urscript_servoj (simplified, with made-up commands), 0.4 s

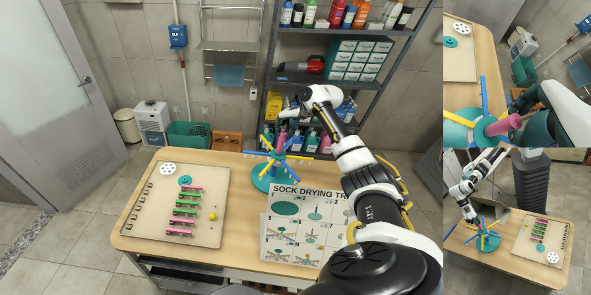R joints 28 58 73 69 -76 -28, 485 -584 294, -1 0 -100, 97 24 -1, 16, tips 10 30 124, 25 61 125, 6 62 124, -10 40 61, -21 40 55. Torso joints 440. Base. Head -30 42. Camera 64 -49 790, 64 -37 -67, -50 -87 0
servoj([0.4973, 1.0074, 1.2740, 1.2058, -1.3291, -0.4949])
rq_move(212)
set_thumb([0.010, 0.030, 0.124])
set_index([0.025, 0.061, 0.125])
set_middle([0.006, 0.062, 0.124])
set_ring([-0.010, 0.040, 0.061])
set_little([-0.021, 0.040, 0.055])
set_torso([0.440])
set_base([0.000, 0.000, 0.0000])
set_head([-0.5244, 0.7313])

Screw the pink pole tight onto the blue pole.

servoj([0.3163, 1.0396, 1.4874, 0.9582, -1.1953, 0.0886])
rq_move(254)
set_thumb([0.020, 0.054, 0.116])
set_index([0.022, 0.048, 0.121])
set_middle([0.005, 0.051, 0.120])
set_ring([-0.010, 0.041, 0.057])
set_little([-0.021, 0.041, 0.052])
set_base([0.000, 0.000, -0.0004])
